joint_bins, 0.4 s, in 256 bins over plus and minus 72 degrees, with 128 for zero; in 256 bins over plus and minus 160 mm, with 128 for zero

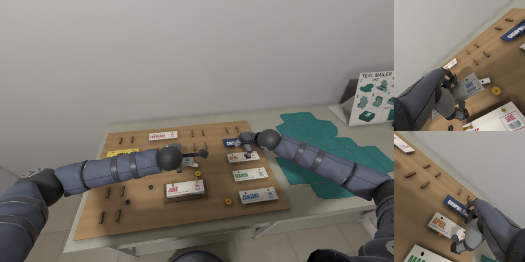R joints 35 56 -55 105 31 -58 52, 539 -283 943, 0 0 -100, 100 -1 0, 37, tips 15 11 113, 15 82 114, 6 43 74, -10 41 65, -22 39 59. L joints 58 23 -87 108 22 -86 85, 493 16 970, 0 0 -100, -100 0 0, 26, tips 17 -18 107, 16 -75 107, 6 -43 69, -10 -41 62, -22 -40 56. Torso joints 839. Base. Camera 129 -11 1550, 67 -9 -73, -13 -99 0

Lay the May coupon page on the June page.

128 128 128 128 128 128 128 97 128 128 128 128 128 128 128 128 128 128 128 128 128 128 128 127 125 127 129 127 124 130 63 128 128 128 128 128 128 128 128 128 128 128 128 128 128 128 128 128 128 128
